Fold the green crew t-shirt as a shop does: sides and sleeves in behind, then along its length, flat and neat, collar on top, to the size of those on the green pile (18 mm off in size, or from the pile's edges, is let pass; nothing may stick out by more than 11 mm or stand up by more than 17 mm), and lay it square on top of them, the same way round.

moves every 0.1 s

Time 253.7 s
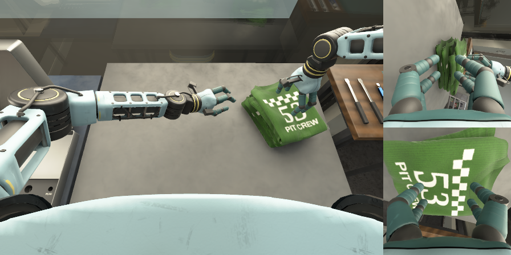C564 R587635344501600495469505595084t518450631i519550631m481550631r481451631e606533289 L532641347582544537540410517027t519522631i519478631m481478631r481522631e425582297 E500564

R499500499
hold
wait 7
R499502499
R499504499e494500506
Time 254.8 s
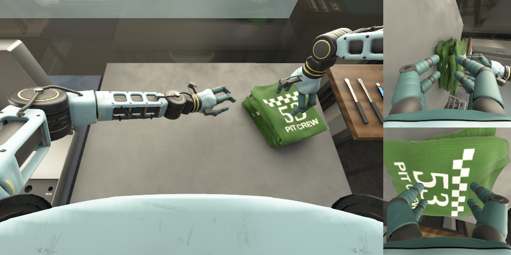C564 R587636344501600495469505595084t518450631i519550631m481550631r481451631e606533290 L532641347582544537540410517027t519522631i519478631m481478631r481522631e425582297 E500564

R500506499e492499507
R500507499e491499508
R500506499e491498507
R500506499e492500507
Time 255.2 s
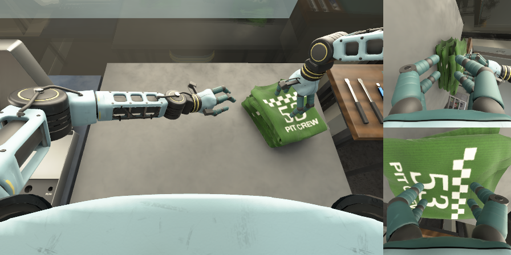C564 R587639344501600495469505595084t518450631i519550631m481550631r481451631e604533291 L532641347582544537540410517027t519522631i519478631m481478631r481522631e425582297 E500564

R499505499e492500507
R499505499e492499506
R499504499
R499503499
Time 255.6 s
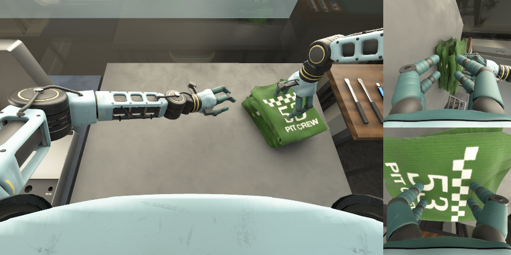C564 R587640344501600495469505595084t518450631i519550631m481550631r481451631e601532293 L532641347582544537540410517027t519522631i519478631m481478631r481522631e425582297 E500564

R499502499500500499500
hold
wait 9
R499500498
hold
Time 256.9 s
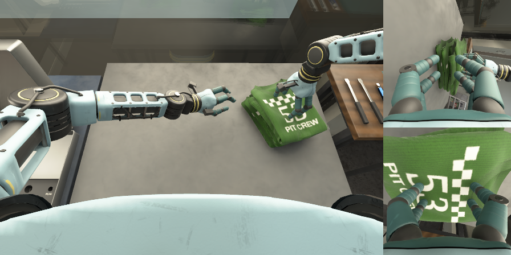C564 R587641344502600495469506595084t518450631i519550631m481550631r481451631e601532294 L532641347582544537540410517027t519522631i519478631m481478631r481522631e425582297 E500564

hold
R500500499
hold
R499500499
R499500499
hold
R499500499
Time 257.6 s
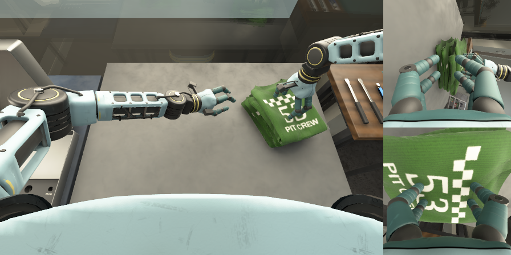C564 R587642344502600495469506595084t518450631i519550631m481550631r481451631e601533294 L532641347582544537540410517027t519522631i519478631m481478631r481522631e425582297 E500564

hold
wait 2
R499499498e493496504
R498499497e495497503
R498499496501499500500e498498501
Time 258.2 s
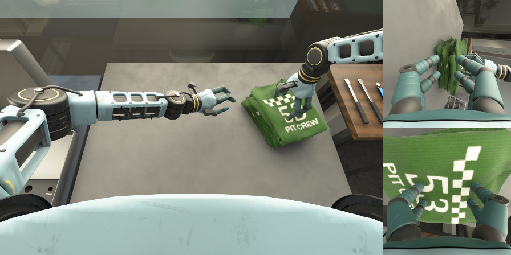C564 R587642344502600495469506595084t518450631i519550631m481550631r481451631e600532294 L532641347582544537540410517027t519522631i519478631m481478631r481522631e425582297 E500564

R498499495e502501499
R498499495e503501498
R498499496500499500500
R498499496500498500500
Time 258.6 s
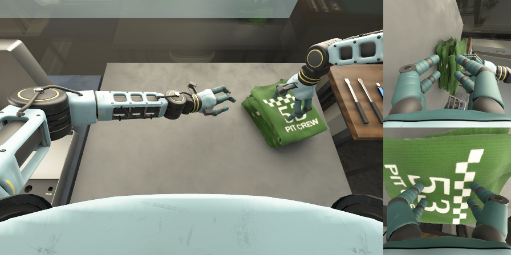C564 R587642343502600495468505595084t518450631i519550631m481550631r481451631e601532294 L532641347582544537540410517027t519522631i519478631m481478631r481522631e425582297 E500564

R498500496
R498499496
R498499496500499500500
R498499497500499500500
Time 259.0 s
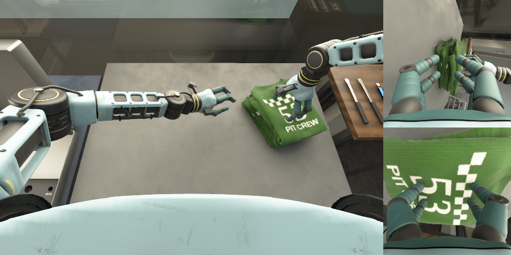C564 R587642342502600495466505594084t518450631i519550631m481550631r481451631e601531293 L532641347582544537540410517027t519522631i519478631m481478631r481522631e425582297 E500564

R498499497
R498499497500499500500
R498499497500498500500
hold
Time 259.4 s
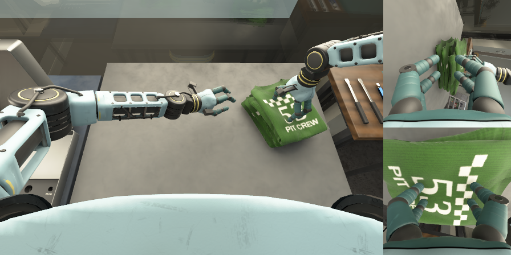C564 R586642342502600495465505594084t518450631i519550631m481550631r481451631e601531293 L532641347582544537540410517027t519522631i519478631m481478631r481522631e425582297 E500564

hold
R499499498500499500500
hold
R499499498500499500500
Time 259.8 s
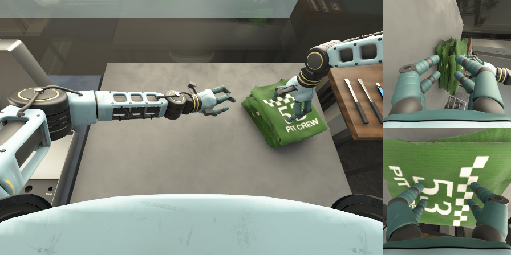C564 R586642341502600495464505593084t518450631i519550631m481550631r481451631e601531293 L532641347582544537540410517027t519522631i519478631m481478631r481522631e425582297 E500564

R499499498500499500500
hold
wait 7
R499500499
hold
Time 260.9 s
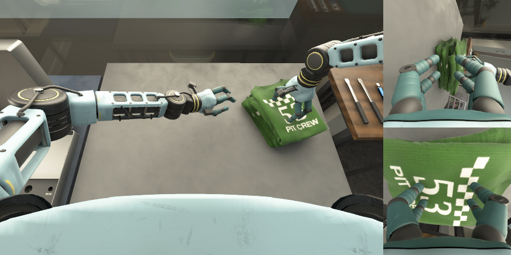C564 R586642341502600495463505593084t518450631i519550631m481550631r481451631e601531293 L532641347582544537540410517027t519522631i519478631m481478631r481522631e425582297 E500564

R499501499
hold
hold
R499500499
hold
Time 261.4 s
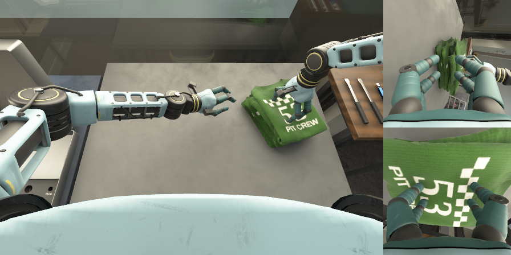C564 R586642341502600495463505593084t518450631i519550631m481550631r481451631e601531293 L532641347582544537540410517027t519522631i519478631m481478631r481522631e425582297 E500564

hold
hold
hold
R499500498
hold
hold
hold
Rm500500501
R500500499
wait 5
R499500499m500500499
hold
hold
hold
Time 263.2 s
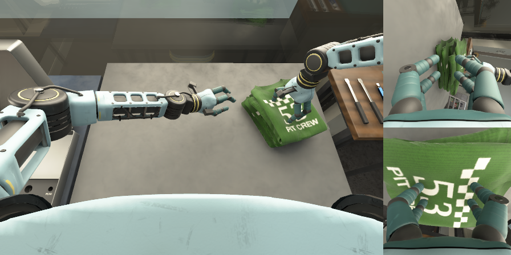C564 R586643341502600495463505593084t518450631i519550631m481550631r481451631e601532293 L532641347582543537540410517027t519522631i519478631m481478631r481522631e425582297 E500564

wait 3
R499500499
hold
Ri500500501
Rm500500501
hold
hold
Rt500501500
hold
hold
Ri500500499
Rt500499500
Rm500500499
hold
hold
R499500498
hold
R500501498501499500500t500501500
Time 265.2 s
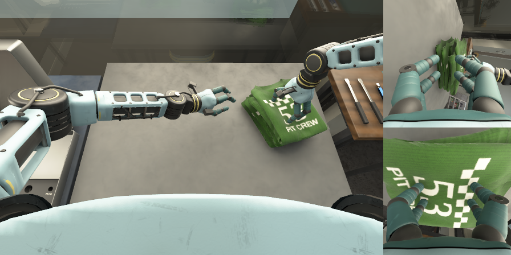C564 R586643341502600495463505593084t518450631i519550631m481550631r481451631e601532293 L532641347582543537540410517027t519522631i519478631m481478631r481522631e425582297 E500564

hold
R499501499502500500500
R499501499502500501500m500499501
R499501499502500501500i500500501
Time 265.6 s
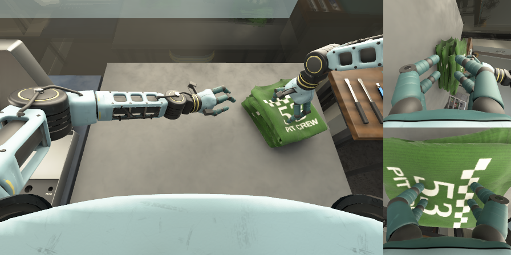C564 R586644341501600497463503593083t518451631i519550631m481550631r481451631e601532293 L532641347582543537540410517027t519522631i519478631m481478631r481522631e425582297 E500564

R500501499502500501500t500500501
hold
R499500498501499500500
hold
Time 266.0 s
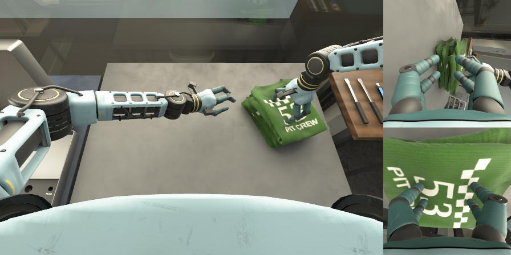C564 R586644341500600499462501593083t519450632i519550632m481550631r481451631e602532293 L532641347582543537540410517027t519522631i519478631m481478631r481522631e425582297 E500564

Ri500498500m500497500r500503500
R499501497500498500500t500505500i500491501m500491501r500509501
Rt500509500i500485500m500485500r500516500
R498500496500498500500
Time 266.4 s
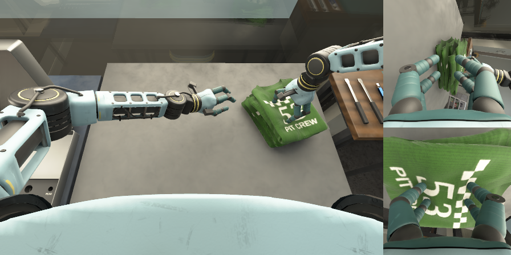C564 R586644341500600499461501592070t519456632i519542632m481542632r481460632e602531292 L532641347582543537540410517027t519522631i519478631m481478631r481522631e425582297 E500564

R498500496t500506499i500491499r500509499
R498500496500499500500t500506499i500494499m500494499r500505499
R498501496500499500500t500506499m500495499r500504499
R498500496t500505500r500503500
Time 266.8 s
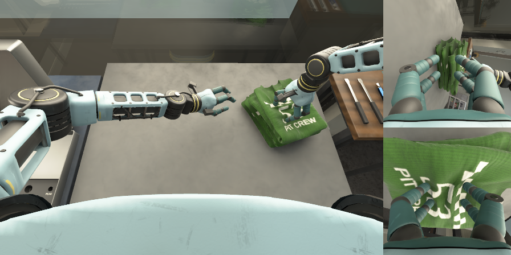C564 R586644340500600499460501592058t518462631i519536631m481535631r481466631e602531292 L532641347582544537540410517027t519522631i519478631m481478631r481522631e425582297 E500564

R498500496500498500500t500504500i500497500
R498500496
R498500496
R497500496500499500500t500502500r500501500
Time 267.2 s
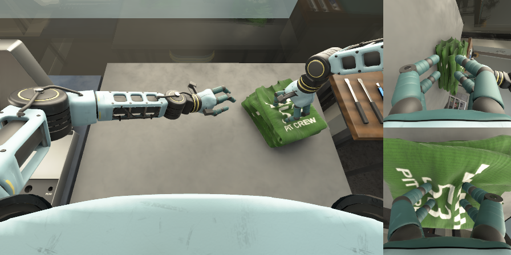C564 R585644339500600499458501591054t518465631i519535631m481534630r481467631e603531292 L532641347582544537540410517027t519522631i519478631m481478631r481522631e425582297 E500564

R497500496500499500500
hold
R498500497500498500500
hold
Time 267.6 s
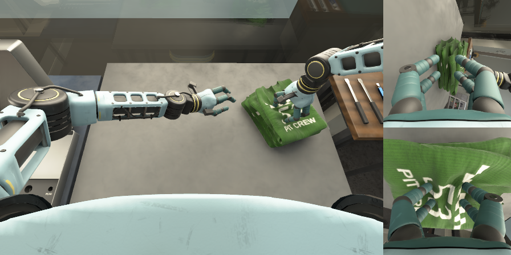C564 R585644338500600499457501590053t518466631i519535631m481534630r481468631e603530292 L532641347582544537540410517027t519522631i519478631m481478631r481522631e425582297 E500564

hold
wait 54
R499500499i500499500m500500501r500499500
R499500499500501499500t500498500i500501500m500502500r500497500
R499500500t500496500i500504500m500505500r500494500
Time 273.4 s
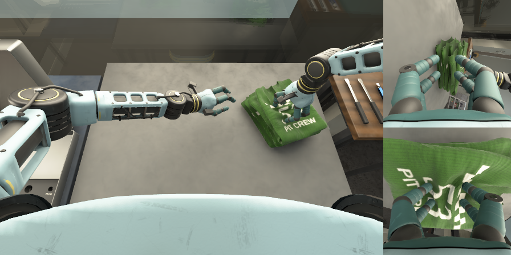C564 R585644338501600499457501590054t518465631i519535631m481534631r481467631e603530291 L532641347582544537540410517027t519522631i519478631m481478631r481522631e425582297 E500564

R500500500m500505500
R500500501499501500500t500495500i500505500m500506500r500493500
R500500501t500495500i500505500m500505500r500494500
R500500501t500494500i500507500m500506500r500494500
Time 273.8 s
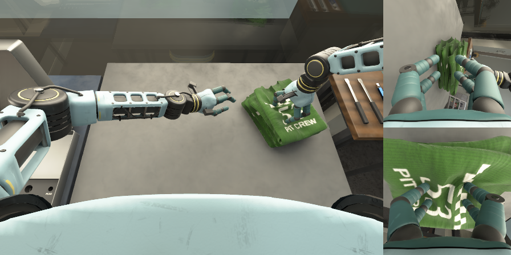C564 R585644339501600499458502591062t518460631i519539631m481539631r481460631e603531292 L532641347582543537540410517027t519522631i519478631m481478631r481522631e425582297 E500564

R500500501500501500500r500495500
R500500502t501495500i500507500m500506500r500494500
Rt501497501
R500500502500501500500t501496501i500506500m500505500r500495500
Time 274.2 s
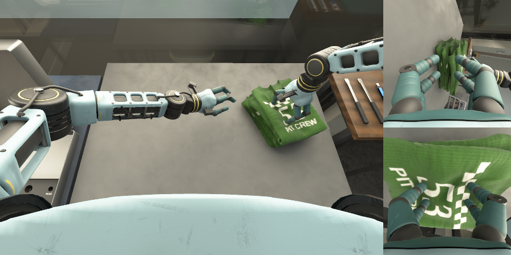C564 R586644340501600498458502591073t519455631i519545631m481544631r481455631e603531292 L532641347582543537540410517027t519522631i519478631m481478631r481522631e425582297 E500564

Rr500497500
R500500501500502499500t500497500i500505500m500505500r500497500
R500500501i500501500m500500501r500500501
Rt499501500i500496501m500495501r500504501
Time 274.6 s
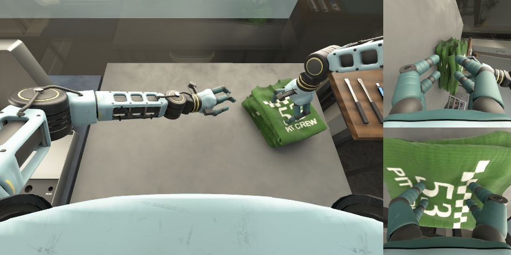C564 R586644340501600498460502592078t519453631i519547631m481546631r481453631e602531293 L532641347582543537540410517027t519522631i519478631m481478631r481522631e425582297 E500564

R500500501500501500500i500496500m500496500r500504500
Rt499500500i500499500m500499500r500501500
R501500500500501500500t500499500i500501500m500501500r500499500
R501500500500501500500t500498500i500503500m500504500r500496500
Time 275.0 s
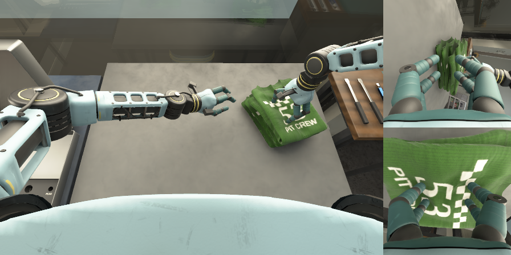C564 R586644341501600498461502592076t518453631i519545631m481545631r481454631e602532293 L532641347582543537540410517027t519522631i519478631m481478631r481522631e425582297 E500564

Rt500498500i500504500m500505500r500496500
R500500500500501500500t500496500i500506500m500506500r500495500
Ri500506500m500506500r500495500
R500500500500502500500t500497499m500506499r500495499
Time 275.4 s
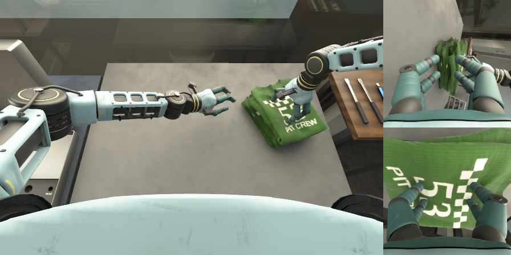C564 R586644341501600498462502592085t518449631i519550631m481549632r481450632e602532293 L532641347582543537540410517027t519522631i519478631m481478631r481522631e425582297 E500564

Ri500504499m500505499
hold
Rt500499500
hold
R499499499
Rm500501500
R499498499i500499500
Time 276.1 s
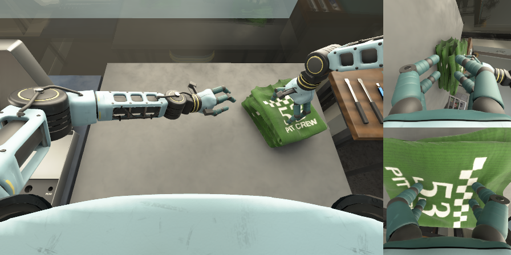C564 R586644341501600498463502593089t518448631i519553631m481553631r481448631e602532293 L532641347582543537540410517027t519522631i519478631m481478631r481522631e425582297 E500564

R499497499r500499500
R499495499m500500501r500501500
R499494499t500501500m500499500
R499493499i500499500
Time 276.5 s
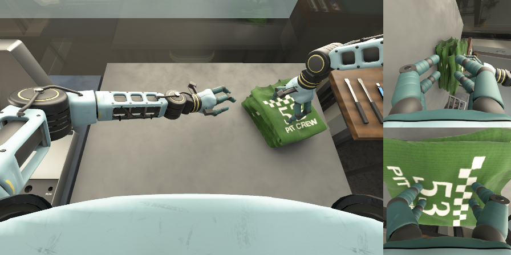C564 R586642341501600498463502593088t518448631i519552631m481552631r481448631e602531292 L532641347582544537540410517027t519522631i519478631m481478631r481522631e425582297 E500564

R499493498m500499500
R499492499m500499500
R499491499
R500490499
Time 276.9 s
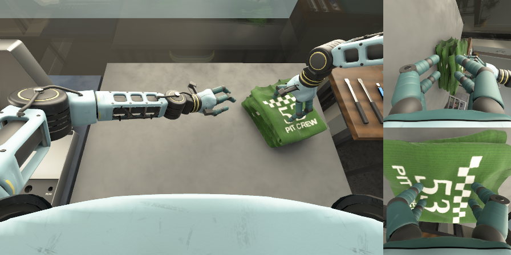C564 R586640341501600498463502593087t519449631i519552631m481552631r481448631e603530291 L532641347582544537540410517027t519522631i519478631m481478631r481522631e425582297 E500564

R500490499
R500492499
R499495499
hold
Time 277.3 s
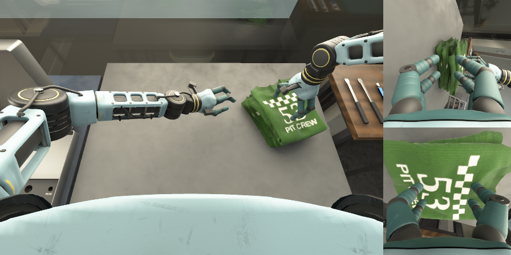C564 R586638341501600498463502593087t518449631i519552631m481551631r481448631e603529290 L532641347582544537540410517027t519522631i519478631m481478631r481522631e425582297 E500564

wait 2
R499498499
Re498502500 L499498499e499500503
Re499504498 Le498500505
Re500507496 Le497501508
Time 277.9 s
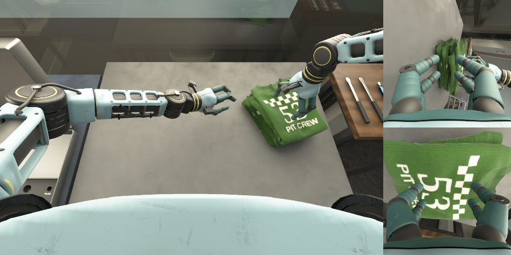C564 R583636338501600498464502593087t518449631i519552631m481551631r481448631e600527287 L529639345583543536540410517027t519522631i519478631m481478631r481522631e421580297 E500564

Re502510493 Le496501509
Re503512492 Le496502509
Re503513491 Le496502509
Re503514491 Le496502509
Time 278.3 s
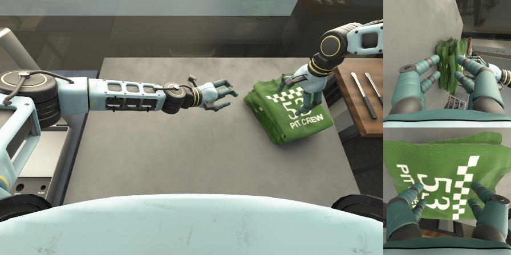C564 R582633338500600498463502593087t519449631i519552631m481551631r481448631e600527284 L528637343582543537540410517028t519522631i519478631m481478631r481522631e419578298 E500564

Re502515491 L499499499e497502508
Re502515492 Le498502507
Re502514493 Le498502506
R499500498e501512495 L499500499e499502504
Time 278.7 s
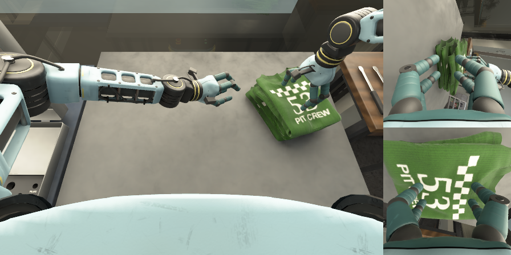C566 R586622334501600498465502593087t519449631i519552631m481551631r481448631e604521276 L532626341583543535540410517028t519522631i519478631m481478631r481522631e421568299 E500564

Re500510497 Le500502503
hold
hold
hold
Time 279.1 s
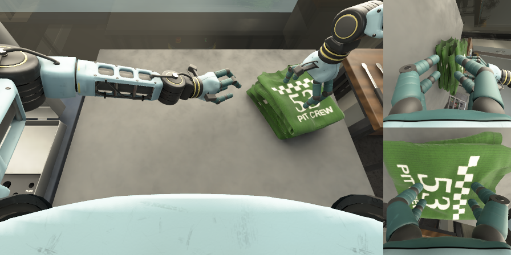C565 R587615342501600498463502593087t519449631i519552631m481551631r481448631e606516284 L532619348582543537540410517028t519522631i519478631m481478631r481522631e422561305 E500564

hold
R495498500500500498500
R490496501501500496500e494499505
R486495501502501495500e493498506
R485495501502501494500e493499506
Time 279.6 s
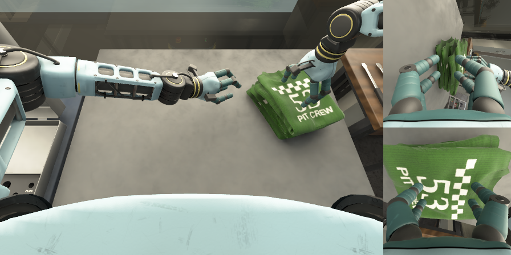C565 R584614343504600499463502593087t519449631i519552631m481551631r481448631e605515285 L532619348582543537540410517028t519522631i519478631m481478631r481522631e422561305 E500564

R486495502502501494500e492498507
R487496502502501495500e492499507
R487497502502501495500e493499507
R488497501502502495500e493500507
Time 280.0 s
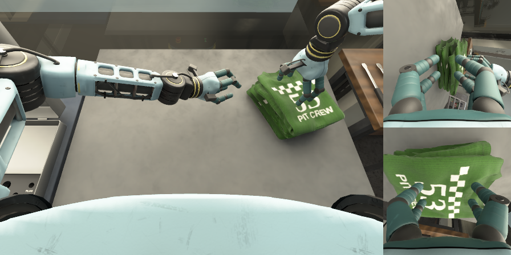C565 R581613344510600501465503594087t519449631i519552631m481551631r481448631e603514286 L532619348582543537540410517028t519522631i519478631m481478631r481522631e422561305 E500564

R489498501503502494500e493500507
R490498500503501494500e494501506
R491499499502501495500e494502506
R492499499502501495500e495502506
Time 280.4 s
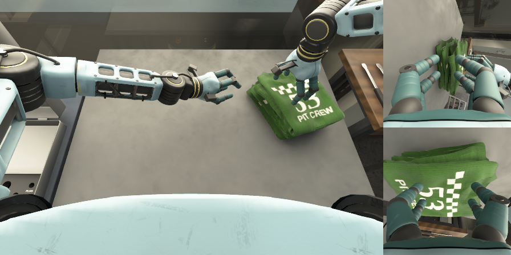C565 R577613344516599504466502594087t519449631i519552631m481551631r481448631e601514288 L532619348582543537540410517028t519522631i519478631m481478631r481522631e422561305 E500564

R494499499502501495500e495502506
R495499499502501495500e496503505
R496500499e498505504
R497502498501501498500e501507503
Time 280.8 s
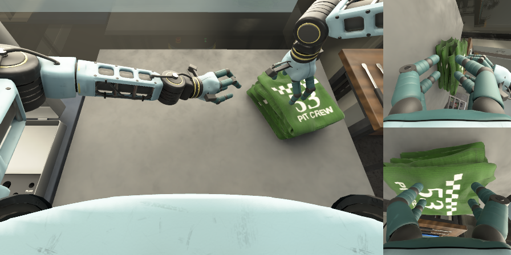C565 R576613344521598505468502595087t519449631i519552631m481551631r481448631e600515289 L532619348582543537540410517028t519522631i519478631m481478631r481522631e422561305 E500564

R497503498e503509503
R498505498e504510503
R498506498e504510503
R499506498e504510503
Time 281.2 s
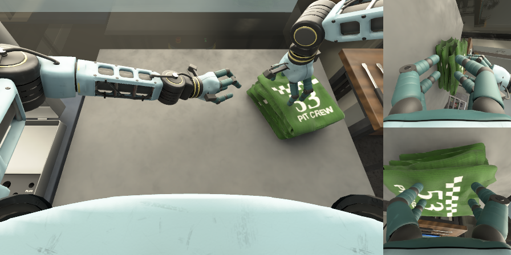C565 R575614344522597505468502595087t519449631i519552631m481551631r481448631e601517290 L532619348582543537540410517028t519522631i519478631m481478631r481522631e422561305 E500564

R499505499e502508503
R499505499e501507503
R499505499
R499505499
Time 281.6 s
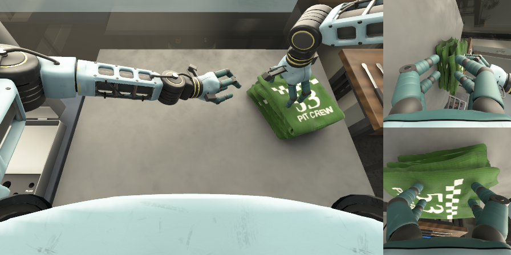C565 R575616344522597505468502595087t519449631i519552631m481551631r481448631e602519290 L532619348582543537540410517028t519522631i519478631m481478631r481522631e422561305 E500564

R500506499
R500506499
R500506499
R499505499
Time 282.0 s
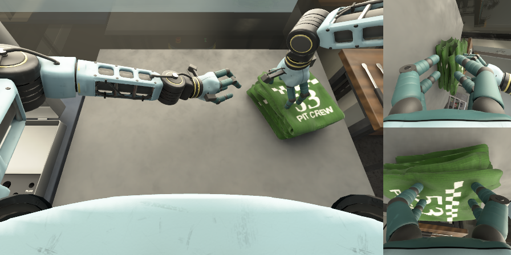C565 R575618344522597505468502595087t518449631i519552631m481551631r481448631e601520291 L532619348582543537540410517028t519522631i519478631m481478631r481522631e422561305 E500564

R499505499
R499504499
R499504499
R500503499
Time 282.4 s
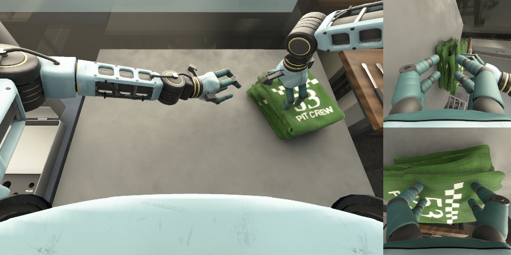C565 R575620344522597505468502595086t518449631i519551631m481551631r481448631e601521292 L532619348582543537540410517028t519522631i519478631m481478631r481522631e422561305 E500564

R500503499
hold
Rt500501501i500500501
hold
Ri500499501
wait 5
Rt500500499
hold
hold
hold
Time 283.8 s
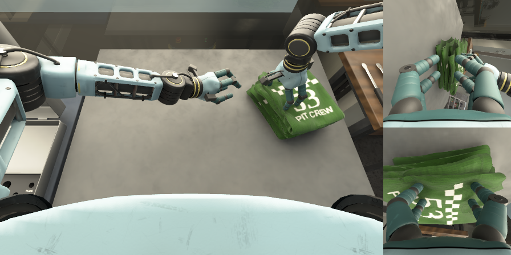C564 R575620344522597506468502595086t518449631i519551631m481551631r481448631e601521292 L532619348582543537540410517028t519522631i519478631m481478631r481522631e422561305 E500564

hold
R499499499
Rt501501501
R499499498
R500499498
Ri500500499
R500499497
R499499497500499500500t500499500i500501499
R499500497t499499500
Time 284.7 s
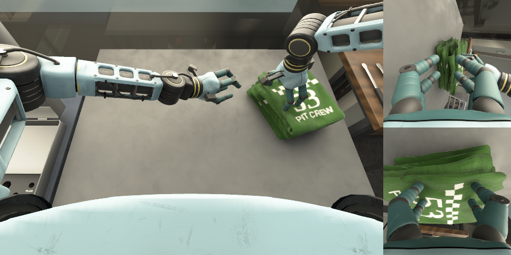C565 R575620344522597506468502595086t519449631i519552630m481551631r481448631e601521292 L532619348582543537540410517028t519522631i519478631m481478631r481522631e422561305 E500564

R498500497500498500500
R498500496i500500501
Rm500501500
R499499496500499499500t500498499
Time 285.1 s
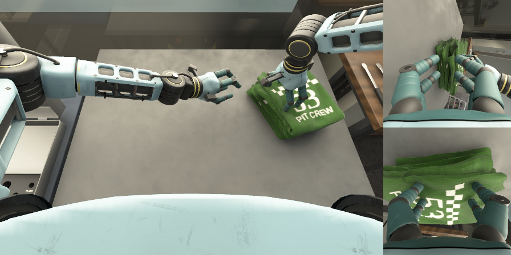C565 R575620343522597506466502594087t518449631i519553631m481552631r481448631e602521291 L532619348582543537540410517028t519522631i519478631m481478631r481522631e422561305 E500564

R499499496
R499499496500499500500
R498500496500499500500t500498500r500499500
R498500496500498500500
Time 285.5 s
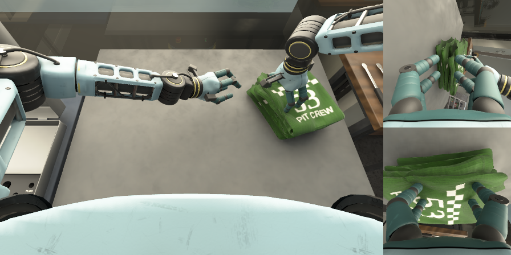C565 R575620342522597506465502594089t518448631i519553631m481552631r481448631e602521291 L532619348582543537540410517028t519522631i519478631m481478631r481522631e422561305 E500564

R498500496i500498500
R498499496
R499499496500499500500t501500500
R499500496500499500500i500498501
